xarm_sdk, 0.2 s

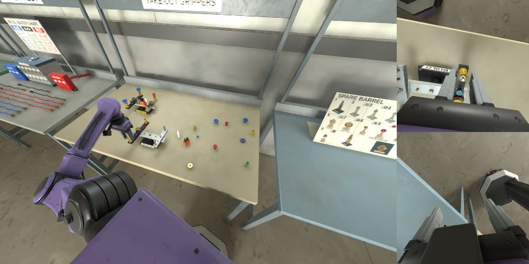R 351 -430 222, 0 0 -100, -97 25 0, 94. L 283 628 101, 0 0 -100, -27 96 0, 31. Base. Head 34 48. Camera 115 45 669, 55 37 -75, 56 -83 0
right.set_servo_cartesian([350.8, -429.8, 221.7, -179.8, -0.1, -104.2])
right.set_gripper_position(850)
left.set_servo_cartesian([282.6, 628.3, 101.2, 179.8, -0.1, -164.4])
left.set_gripper_position(277)
base.move(0.0, 0.0, 0.0)
head.move(34.2, 48.4)

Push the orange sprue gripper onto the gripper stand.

right.set_servo_cartesian([350.7, -430.2, 221.6, -179.8, -0.1, -104.2])
left.set_servo_cartesian([298.4, 608.8, 138.5, 179.8, -0.1, -166.9])
left.set_gripper_position(413)
base.move(0.1, 0.0, 0.0)
